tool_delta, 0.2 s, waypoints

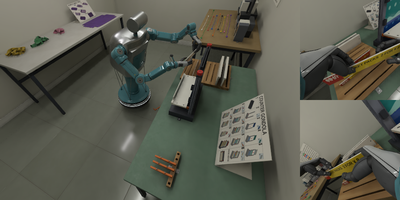R 324 712 1153, 61 1 80, 80 4 -60, 36, tips 15 21 124, 24 72 125, 6 73 125. L 399 690 1250, -21 94 -28, -82 -1 57, 0, tips 14 -39 124, 24 -54 126, 6 -54 125. Base. Camera 1600, -4 74 67, 100 5 0

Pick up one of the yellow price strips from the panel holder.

R500501502501500499499t500500500i500500500 L500500499500500500499t502487495i498507497m499506497 B500500500
